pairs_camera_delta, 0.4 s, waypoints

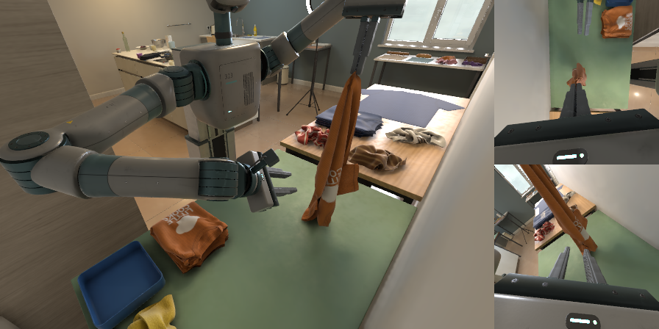R 112 50 612, 64 9 76, 27 91 -33, 34. L 291 -251 599, -8 90 42, -81 -31 49, 3. Base. Camera 699, -4 -82 -57

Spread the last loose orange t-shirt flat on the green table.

R: position x=+4 y=+3 z=+2 rotation rx=-3.5 ry=+4.3 rz=-1.2 | L: position x=+9 y=+3 z=-8 rotation rx=-0.8 ry=-14.7 rz=-10.3 grip=-3 | base forward=+0 left=+0 turn_left=+0.0
